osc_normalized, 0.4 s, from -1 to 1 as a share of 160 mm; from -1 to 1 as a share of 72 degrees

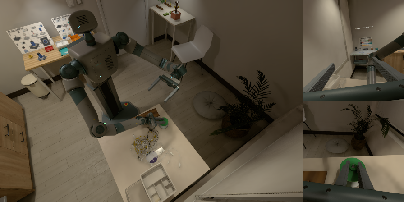R 647 101 75, 43 70 -57, 85 -53 0, 25. L 621 34 538, -3 -99 -10, -100 3 3, 128. Base. Camera 956 -408 1290, -37 42 -83, 77 64 -2

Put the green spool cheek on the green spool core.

[-0.002, 0.002, -0.003, 0.001, 0.004, 0.001, 0.25, 0.000, 0.000, 0.000, 0.000, 0.000, 0.000, -1.00, 0.000, 0.000, 0.000]
